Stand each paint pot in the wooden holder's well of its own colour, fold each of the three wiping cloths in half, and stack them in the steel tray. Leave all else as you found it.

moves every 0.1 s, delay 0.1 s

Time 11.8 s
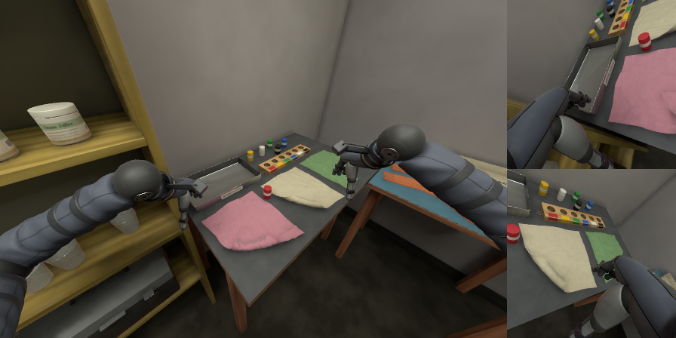C536 R569585350500600500507500600096t515488623i521606624m504606625r487607622l472604602e622569276 L454596333500600500493500400096t515512623i521394624m504394625r488393622l472396602e382580284

hold
B499500497
B496500488
B492500476
R502499498 B488500464
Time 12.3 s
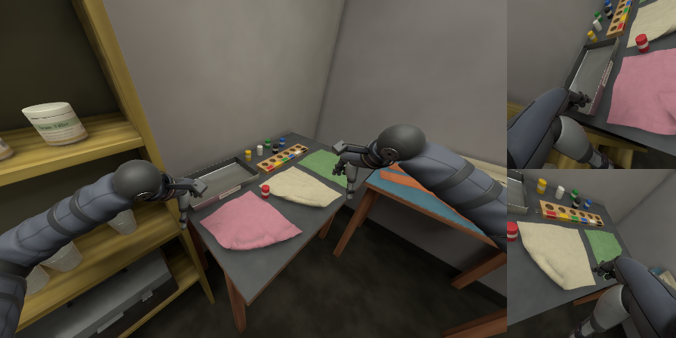C536 R569585350500600500507500600096t515488623i521606624m504606625r487607622l472604602e622569277 L454596333501600500493500400096t515512623i521394624m504394625r488393622l472396602e381580283

L502499499 B485501453
B482501444
R501500499 B479501437
B477501432
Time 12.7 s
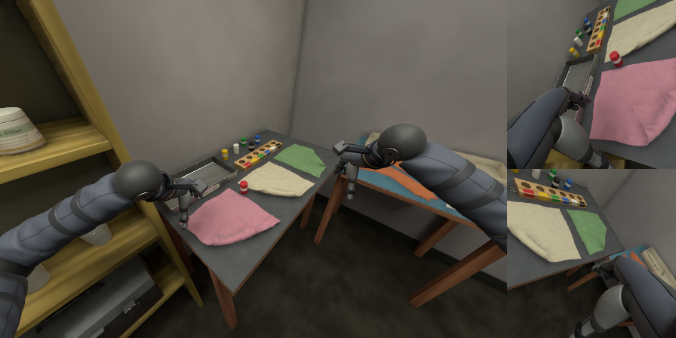C536 R569585350500600500507500600096t515488623i521606624m504606625r487607622l472604602e623569275 L454596333500600500493500400096t515512623i521394624m504394625r488393622l472396602e382580284

L500499499 B476502427
B476502424
B475502424
R500500500 L500500500 B475502427
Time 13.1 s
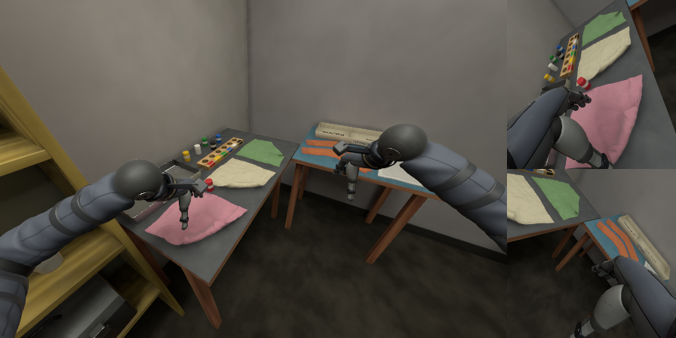C536 R569585350500600500507500600096t515488623i521606624m504606625r487607622l472604602e621569281 L454596334500600500493500400096t515512623i521394624m504394625r488393622l472396602e380580283

B476502430
B479502435
B481501442
B483501451
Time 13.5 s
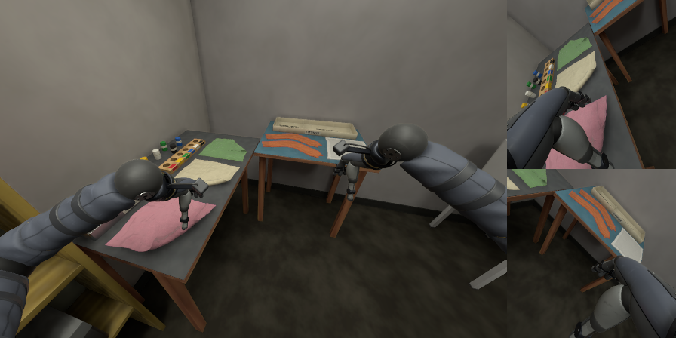C536 R569585350500600500507500600096t515488623i521606624m504606625r487607622l472604602e623569276 L454596334500600500493500400096t515512623i521394624m504394625r488393622l472396602e382580285

R498500501 B486501459
L498500499 B490501469
R499500501 B494501481
hold
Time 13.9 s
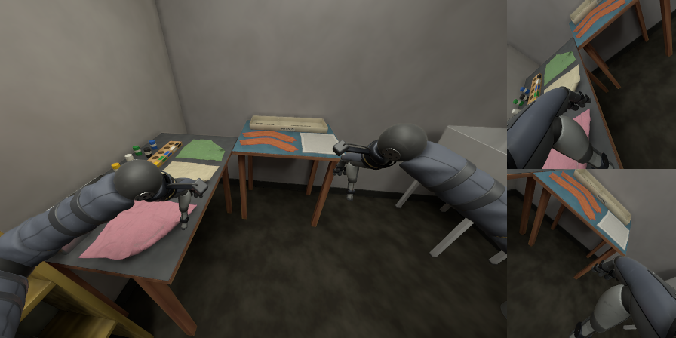C536 R569585350500600500507500600096t515488623i521606624m504606625r487607622l472604602e622569276 L454596334500600500493500400096t515512623i521394624m504394625r488393622l472396602e382580285

R498500502
hold
L499500500
hold
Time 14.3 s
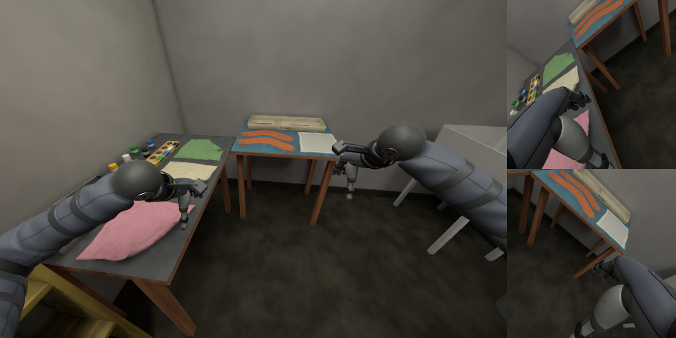C536 R569585350500600500507500600096t515488623i521606624m504606625r487607622l472604602e623569276 L454596333500600500493500400096t515512623i521394624m504394625r488393622l472396602e382580284

hold
hold
hold
B501500500
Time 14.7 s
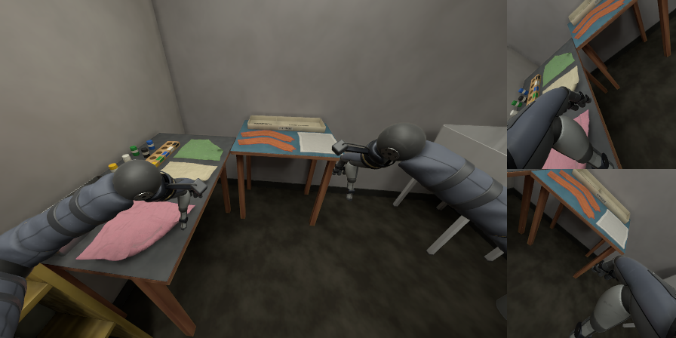C536 R569585350500600500507500600096t515488623i521606624m504606625r487607622l472604602e622569276 L453596333500600500493500400096t515512623i521394624m504394625r488393622l472396602e382580284

B505500500
B512500499
B518500498
B524500496
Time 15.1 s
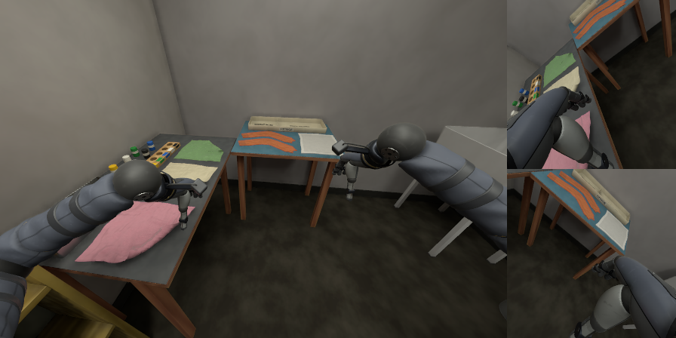C536 R569585351500600500507500600096t515488623i521606624m504606625r487607622l472604602e623569277 L454596334500600500493500400096t515512623i521394624m504394625r488393622l472396602e382580285

B530500495
B535500494
B540499494
B545499495
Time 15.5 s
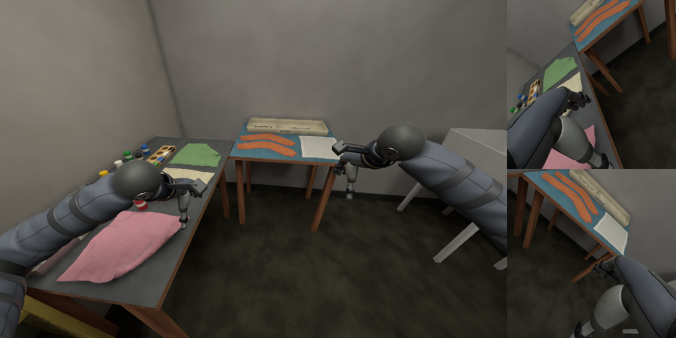C536 R569585351500600500507500600096t515488623i521606624m504606625r487607622l472604602e623569276 L454596334500600500493500400096t515512623i521394624m504394625r488393622l472396602e382580285

B550499496
B554499497
B557499497
B561499498
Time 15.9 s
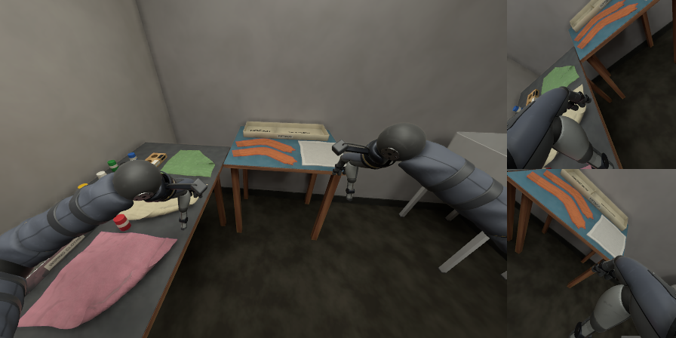C536 R569585351500600500507500600096t515488623i521606624m504606625r487607622l472604602e622569273 L454596334500600500493500400096t515512623i521394624m504394625r488393622l472396602e381580281

B564499498
B567499498
B569500498
B570500499
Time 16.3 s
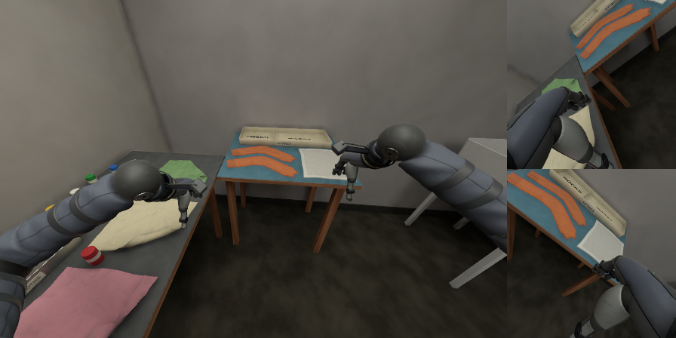C536 R569585351500600500507500600096t515488623i521606624m504606625r487607622l472604602e622569276 L453596334500600500493500400096t515512623i521394624m504394625r488393622l472396602e382580284

B571500497
B572499496
B572499497
B571500499
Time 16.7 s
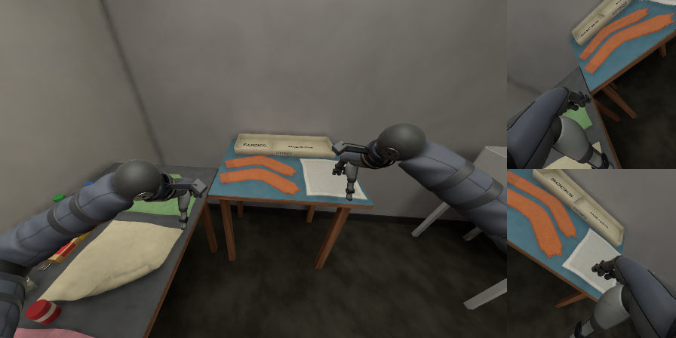C536 R569585350500600500507500600096t515488623i521606624m504606625r487607622l472604602e622569276 L453596333500600500493500400096t515512623i521394624m504394625r488393622l472396602e382580284

B570500499
B568500497
B566500497
B564500497
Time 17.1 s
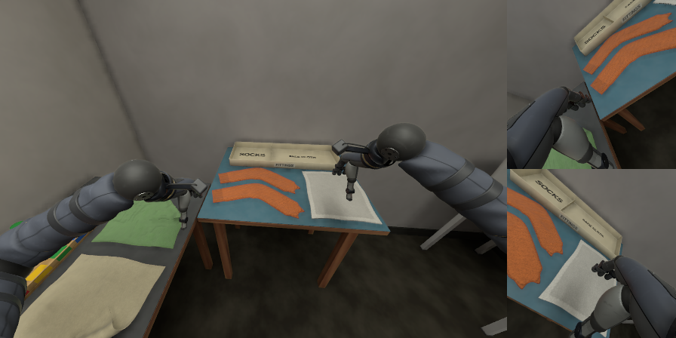C536 R569585350500600500507500600096t515488623i521606624m504606625r487607622l472604602e622569276 L454596333500600500493500400096t515512623i521394624m504394625r488393622l472396602e382580284

B561500497
B558500497
B554500497
B549500497
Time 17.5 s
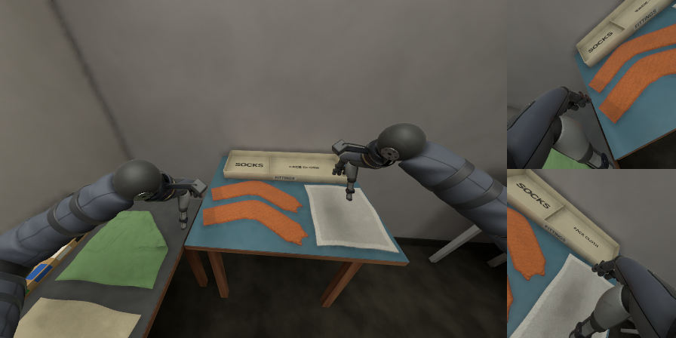C536 R569585350500600500507500600096t515488623i521606624m504606625r487607622l472604602e622569276 L454596333500600500493500400096t515512623i521394624m504394625r488393622l472396602e382580284

B544500498
B540500498
B535500498
B529500499
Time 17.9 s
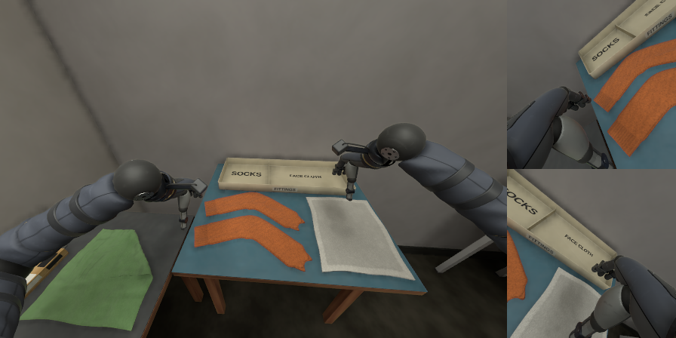C536 R569585350500600500507500600096t515488623i521606624m504606625r487607622l472604602e622569276 L453596333500600500493500400096t515512623i521394624m504394625r488393622l472396602e382580284

B523500499
B517500499
B511500500
B505500500
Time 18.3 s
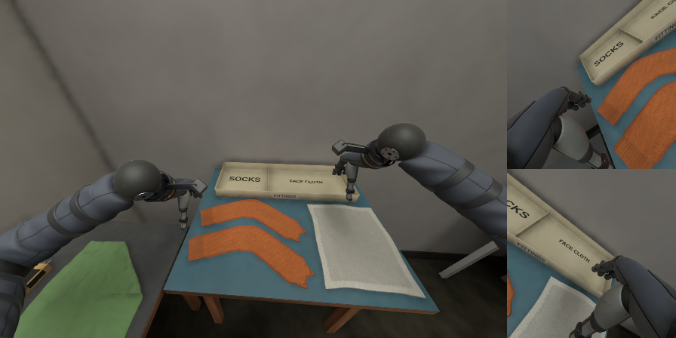C536 R569585350500600500507500600096t515488623i521606624m504606625r487607622l472604602e622569276 L453596333500600500493500400096t515512623i521394624m504394625r488393622l472396602e382580284

B501500502
B500500507
B500500514
B500500520
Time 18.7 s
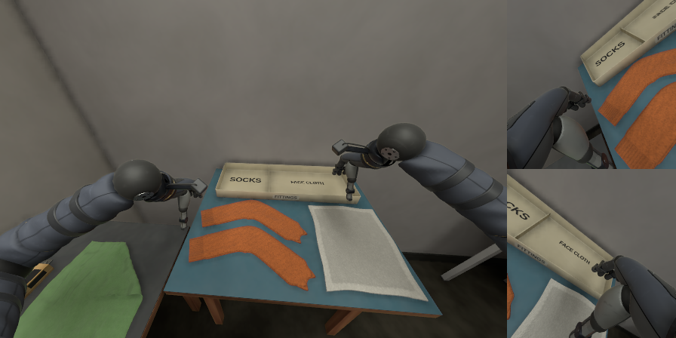C536 R569585351500600500507500600096t515488623i521606624m504606625r487607622l472604602e622569276 L453596334500600500493500400096t515512623i521394624m504394625r488393622l472396602e381580284

R499500501 B500500526
L499500499 B500500531
R499500500 B500500536
R499500500 B500500541
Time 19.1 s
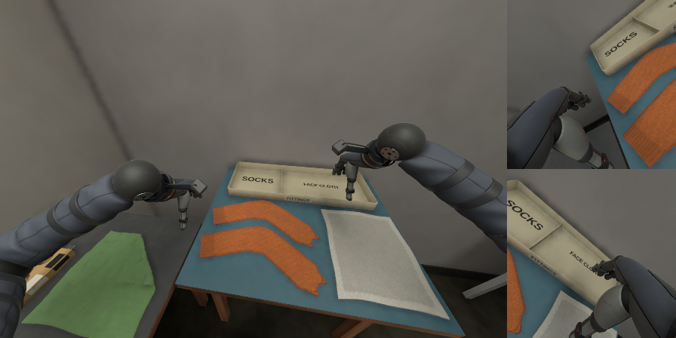C536 R569585351500600500507500600096t515488623i521606624m504606625r487607622l472604602e622569276 L453596333500600500493500400096t515512623i521394624m504394625r488393622l472396602e381580284

B500500547
L499500500 B500500551
B500500556
R499499500 B500500560
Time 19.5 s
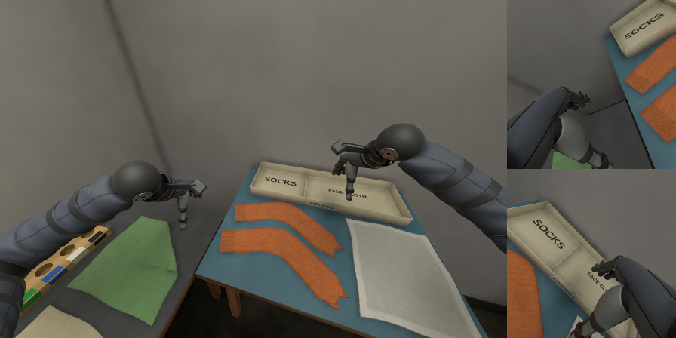C536 R569585351500600500507500600096t515488623i521606624m504606625r487607622l472604602e622569276 L453596333500600500493500400096t515512623i521394624m504394625r488393622l472396602e381580284

B500500564
B500500568
B500500571
B500500574
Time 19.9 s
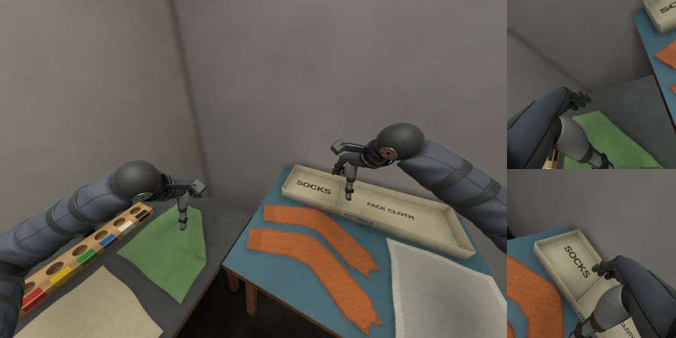C536 R568585351500600500507500600096t515488623i521606624m504606625r487607622l472604602e622569276 L453596333500600500493500400096t515512623i521394624m504394625r488393622l472396602e381580284

B500500577
B500500579
L499500500 B499500580
B499500582
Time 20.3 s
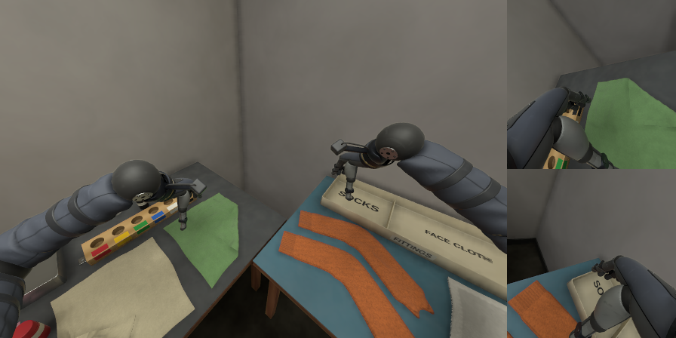C536 R568585351500600500507500600096t515488623i521606624m504606625r487607622l472604602e622569276 L453596333500600500493500400096t515512623i521394624m504394625r488393622l472396602e381580283

B500500584
B500500584
R499500500 L500500500 B500500584
B500500583
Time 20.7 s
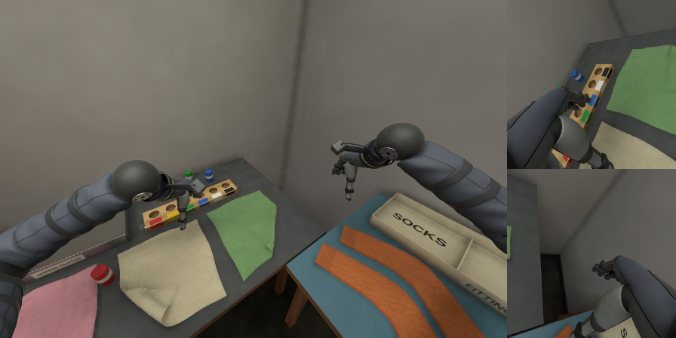C536 R568585351500600500507500600096t515488623i521606624m504606625r487607622l472604602e622569276 L453596333500600500493500400096t515512623i521394624m504394625r488393622l472396602e381580283

B500500583
B500500582
B500500580
B500500577
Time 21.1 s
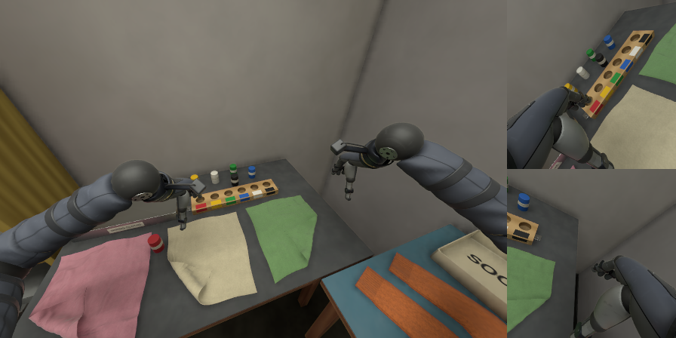C536 R568585351500600500507500600096t515488623i521606624m504606625r487607622l472604602e622569277 L453596333500600500493500400096t515512623i521394624m504394625r488393622l472396602e381580283

B500500575
B500500572
B500500569
R501500500 B500500566
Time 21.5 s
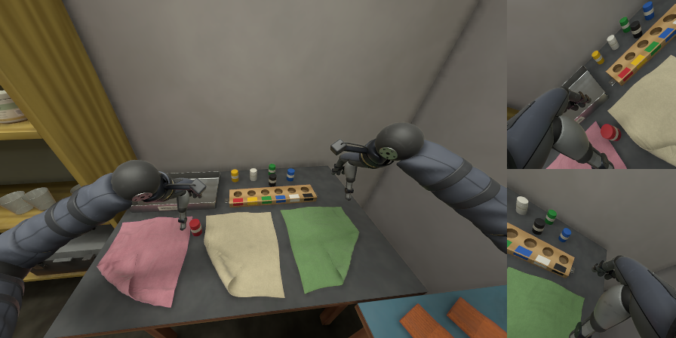C536 R568585351500600500507500600096t515488623i521606624m504606625r487607622l472604602e624569273 L453596333500600500493500400096t515512623i521394624m504394625r488393622l472396602e383580287

B500500562
B500500557
B500500552
R501500499 L501500500 B500500548
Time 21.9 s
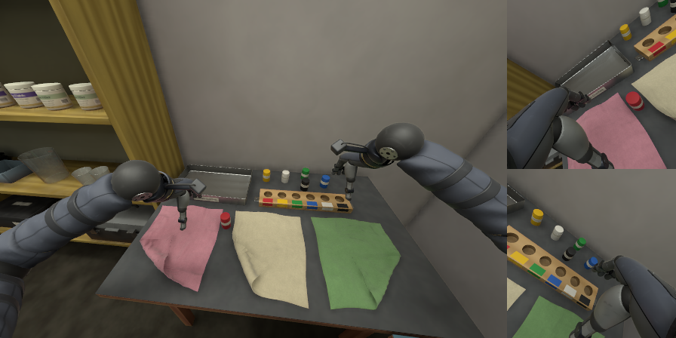C536 R568585351500600500507500600096t515488623i521606624m504606625r487607622l472604602e622569277 L453596333500600500493500400096t515512623i521394624m504394625r488393622l472396602e381580284

B500500543
B500500537
L501499500 B500500532
B500500526
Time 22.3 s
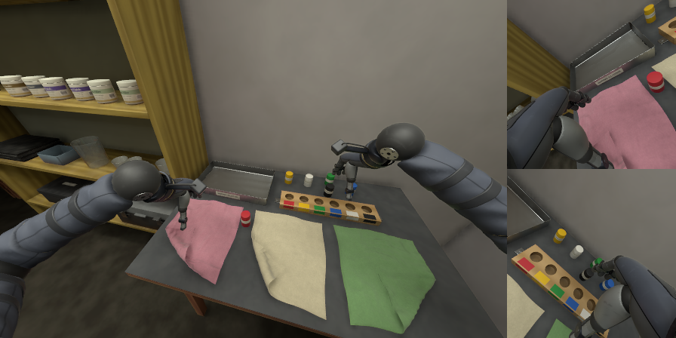C536 R569585351500600500507500600096t515488623i521606624m504606625r487607622l472604602e623569275 L453596333500600500493500400096t515512623i521394624m504394625r488393622l472396602e382580285

B500500521
B500500515
R501500499 L501500500 B500500509
hold
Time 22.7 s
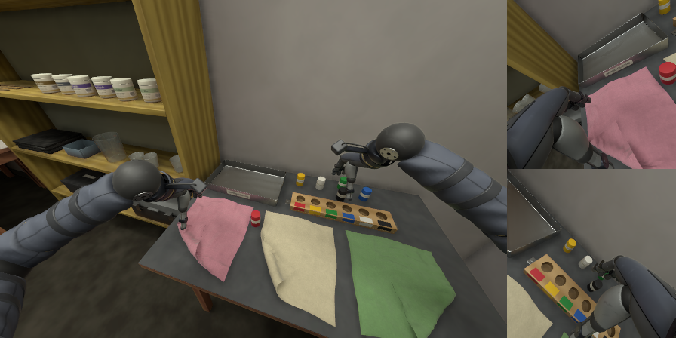C536 R569585351500600500507500600096t515488623i521606624m504606625r487607622l472604602e622569276 L454596333501600500493500400096t515512623i521394624m504394625r488393622l472396602e382580284

hold
R497501500t500501500i500499500m500499500r500499500 L500500500t500499500i500501500m500501500r500501500
R481507499t500509501i500491501m500491500r500491500l500493504 L496501504500503500500t500491501i500509501m500509500r500509500l500507504
R463514498t500511501i500487501m500488500r500488500l500491505 L491503507500506500500t500496501i500503501m500502500r500507500l500505503
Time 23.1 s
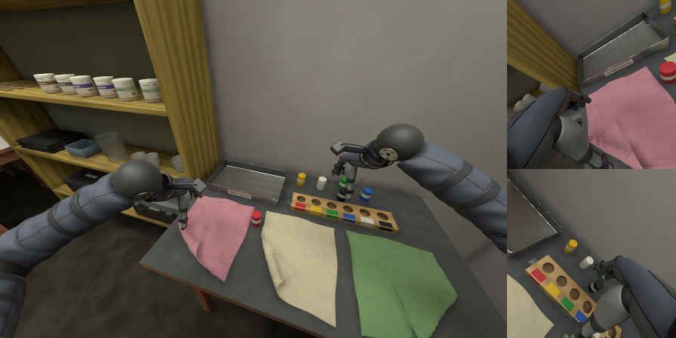C536 R567585351500600500508500600096t515489623i521604625m504606625r487606622l472604602e622569276 L453596334500600500492500400096t515511623i521396625m504394625r488394622l472396602e381580284

R454516498500501500500t500515501i500486501m500488500r500488500l501491504 L489504509500507500500t500483503i500509502m500507500r500508500l500507503
R454516498t500513500i500488500m500488500r500488500l501490504 L489503509500507500500t500495500i500505500m500505500r500504500l500503501
R455516497t500511500i500496500m500488500r500489500l500492503 L490503508500507500500i500504500m500505500r500504500l500502501
R456517497500501500500t500508500i500496500m500497500r500493500l500493502 L491503508500507500500i500501499m500504500l500501501
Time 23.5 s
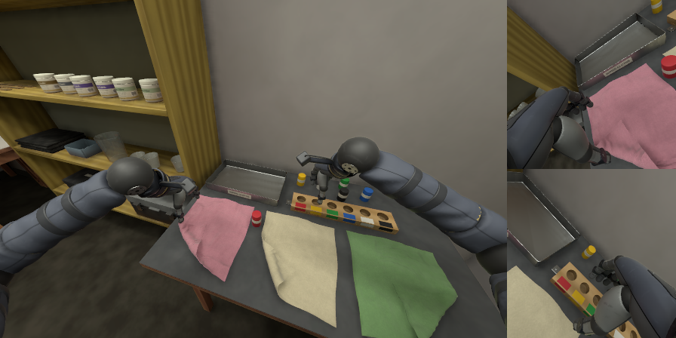C536 R545594349500600500508500600065t515507624i521587626m504588625r488588622l472590609e610573288 L448598338500600500480500402080t515499625i521405626m504403625r488404622l472403606e377579278

R456517498t500503500i500497500m500498500r500498500 L490503509501507500500t500493500i500503500m500504500
R455516498t500506500m500498500r500498500l500498500e466511521 L489504509501507500500t499500500i500501500m500502500
R454516498t501516498i500492499m500494499r500499500e467505520 L489503508500507500500t500501500
R455516497500501500500t500502500i500498500m500499500e469497519 L490503508500507500500
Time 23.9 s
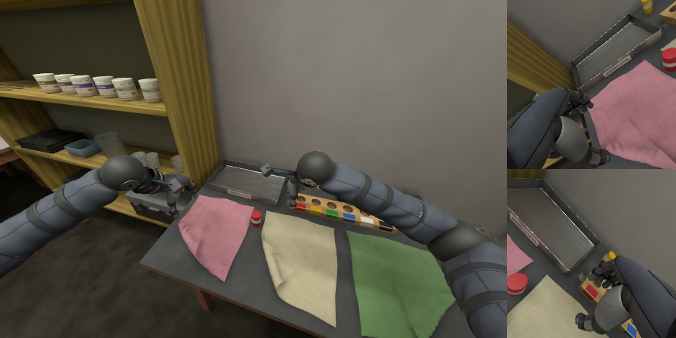C536 R525601348500600500509500600052t515516624i521583625m504584625r488584622l472586610e596576297 L444599342500600500469500405077t515499625i521406626m504406625r488405622l472404607e374577274

R456515497t500494500i500501500m500499500e469492518 L491503508500507500500t500502500
R458515498e469492516 L490503508500507500500
R461514498 L490503509500507500500
R465512498t500498500e471498510 L491503508500506499500
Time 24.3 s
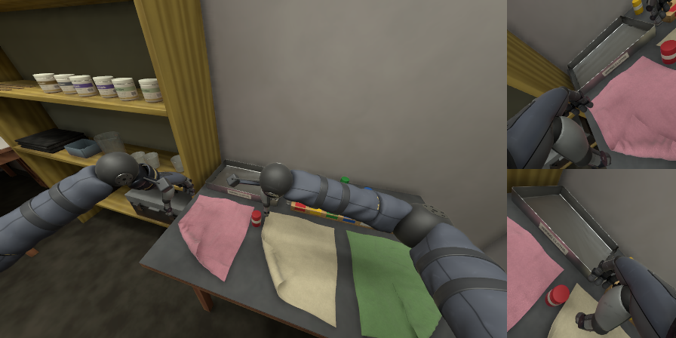C536 R507608347500600500510500599057t515511624i521583625m504583625r488584622l472586610e582574305 L439600346500600500459500409079t515501625i521406626m504406625r488405622l472405607e373576272

R479508499e483497506 L495501505501504499500
R494502499
hold
hold
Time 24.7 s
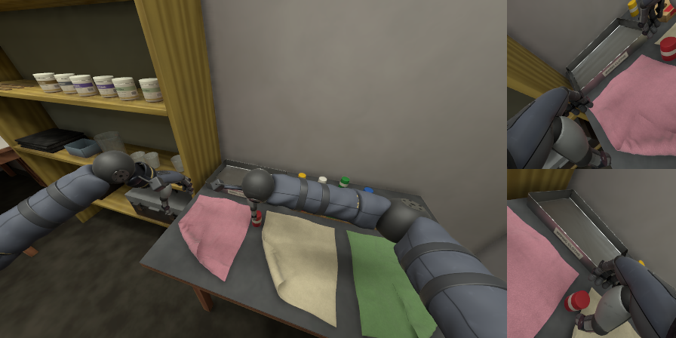C536 R501610347500600500510500599058t515510624i521583625m504583625r488584622l472586610e577573306 L438601347501600501456501410079t515501625i521406626m504406625r488405622l472405607e372576271

hold
hold
R499510500t500509500i500492500m500492500r500492500l500493500
R499521500t500513500i500488500m500488500r500488500l500489500 L500500500
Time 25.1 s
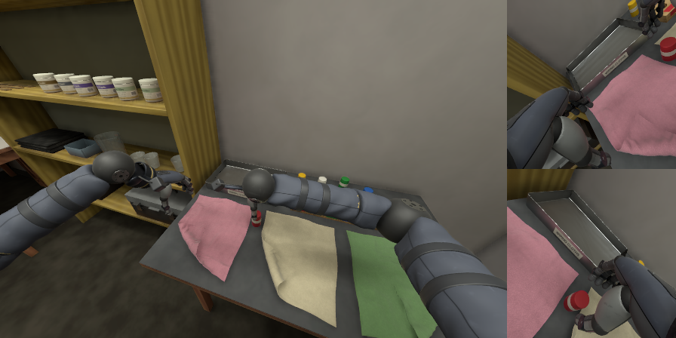C536 R501611347500600500510500599055t515512624i521582625m504581625r488583622l472584610e578574306 L438601347501600501456501410079t515501625i521406626m504406625r488405622l472405607e372576271

R499525500i500488500m500488500r500488500l500490500
R499523500t500510500i500488500m500489500r500488500l500490500
R500513500t500507500i500495500m500495500r500495500l500496500
R500504500t500502500i500495500m500501500r500495500l500496500
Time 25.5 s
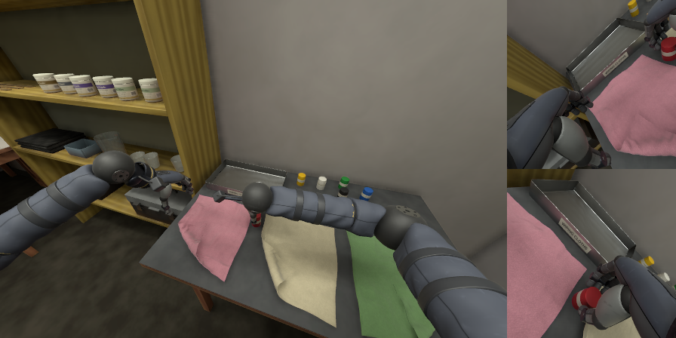C536 R501620347500600500510500599029t515524625i521568626m504569626r488568622l472571610e577578305 L438601347501600501456501410079t515501625i521406626m504406625r488405622l472405607e372576271

Rt500501499i500499499m500498499r500495500l500494500
Rt500508498i500495499m500496499
Rt501512497i500493498m500494499
Rt501509498i500495499m500496499
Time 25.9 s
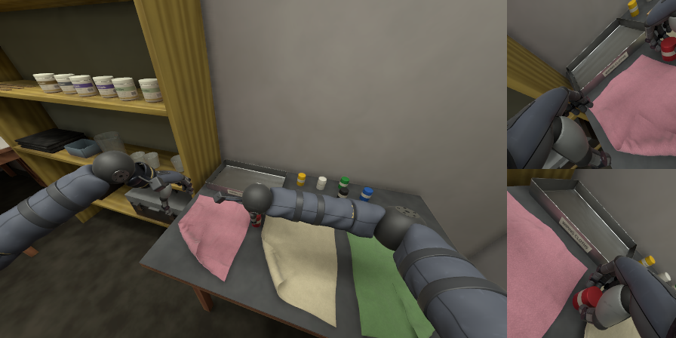C536 R500620347500600500510500599027t515525624i521567625m504569625r488563622l472566610e577578305 L438601347501600501456501410079t515501625i521406626m504406625r488405622l472405607e372576271

R501497500t501510498i500494499m500494499r500498500l500498499
R501483500
R503469502l500498500
R515469508500499500500
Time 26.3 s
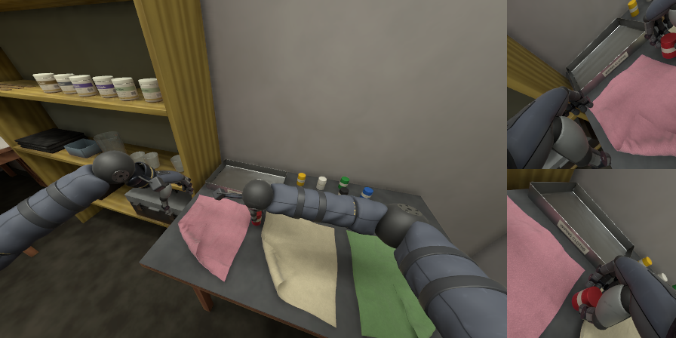C536 R501613347500600500510500599027t516525624i521566625m504568626r488561622l472564609e578574306 L438601347501600501456501410079t515501625i521406626m504406625r488405622l472405607e372576271

R529477515500498500500
R541488521e532496489
R547497525500499500500
R549500526500498500500
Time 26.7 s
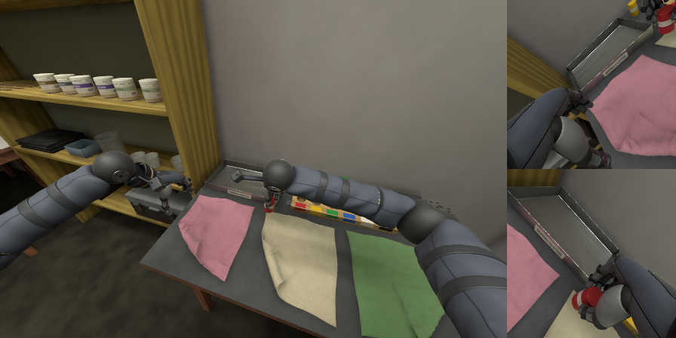C536 R517608356500600500508500600027t516525624i521566625m504568626r488561622l472563609e590571302 L438601347501600501456501410079t515501625i521406626m504406625r488405622l472405607e372576271

R548500526t500512497i499494498m501494498
R548501525500499500500t500514497i499493498
R547502525t500515496i499492498m501493498
R540506521t500516496
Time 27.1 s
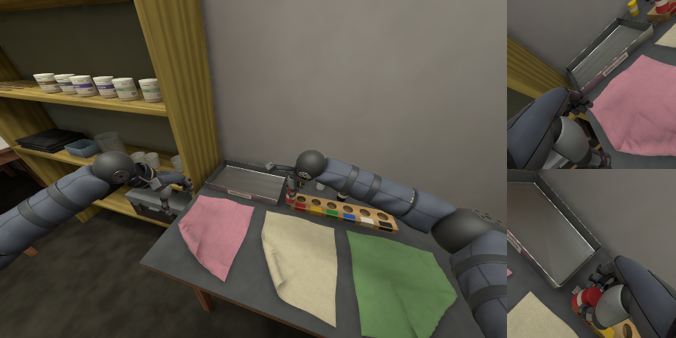C536 R536608366500600499506501600027t515525624i521566625m504568626r488561622l472563609e600570297 L438601347501600501456501410079t515501625i521406626m504406625r488405622l472405607e372576271

R531508516
R517506509t501515496m500493497
R505502503501500500500t500510498i500495499m500494498
hold
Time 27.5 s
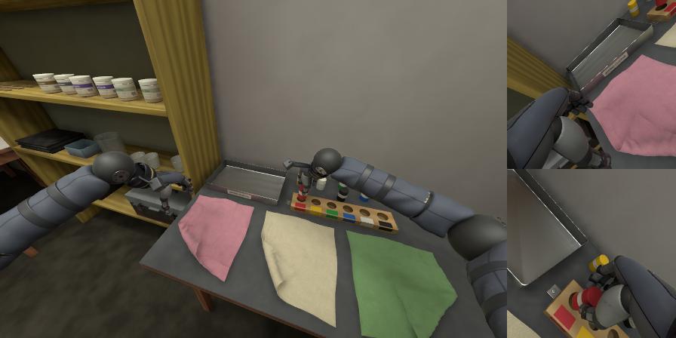C536 R547611372500600500506500600027t515525624i521566625m504568626r488561622l472563609e606570293 L438601347501600501456501410079t515501625i521406626m504406625r488405622l472405607e372576271

hold
hold
hold
R500504501
R500509502t500509498
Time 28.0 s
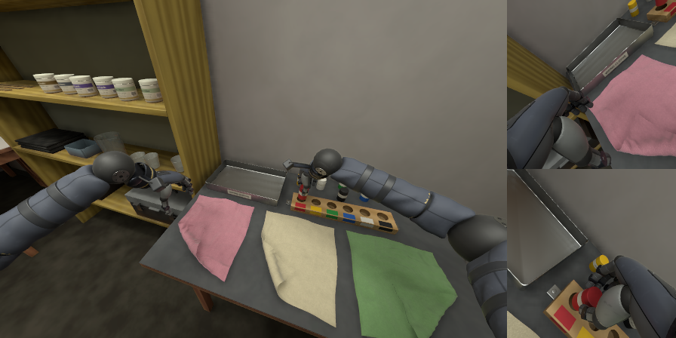C536 R547611372500600500506500600027t515525624i521566626m504568626r488561622l472563609e606570293 L438601347501600501456501410079t515501625i521406626m504406625r488405622l472405607e372576271

R500512501
R500513500
R500513500
R500511500t501509498
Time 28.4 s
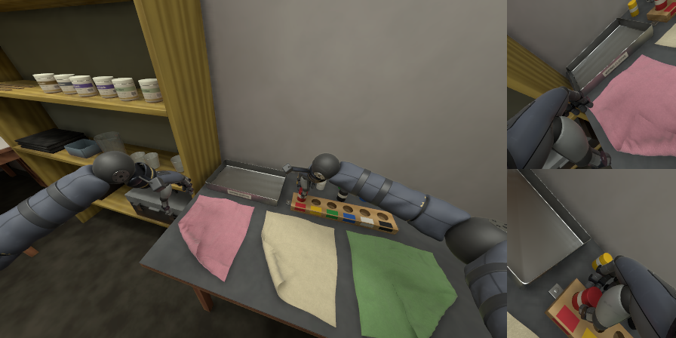C536 R547616373500600500506500600027t515525624i521566626m504568626r488561622l472563609e605573292 L438601347501600501456501410079t515501625i521406626m504406625r488405622l472405607e372576271

R500507500
hold
Rt500511498
Rt500510498i499496499m500495498
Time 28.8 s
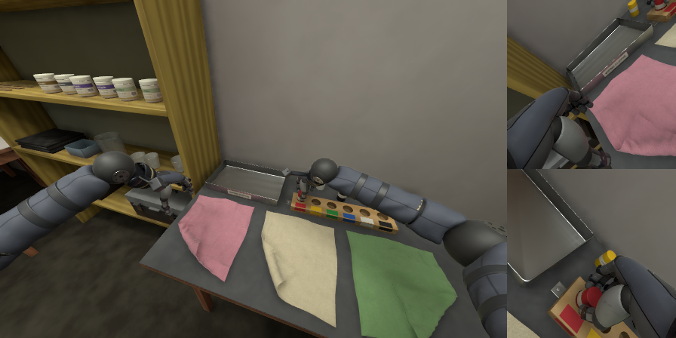C536 R547618373500600500506500600027t515525624i521566625m504568625r488561622l472563609e605574292 L438601347501600501456501410079t515501625i521406626m504406625r488405622l472405607e372576271

Rt500508499i500497499m500496499
Rt500502500i500499500m500499500
R501500500t500499500i500501500m500501500r500501500l500501500
R501499500t500498500i500502500m500502500r500503500l500503500
Rt500497500i500503500m500503500r500504500l500504500
R500499500t500496500i500504500m500504500r500505500l500505500
R500496500t500489500i500513500m500511500r500513500l499518500
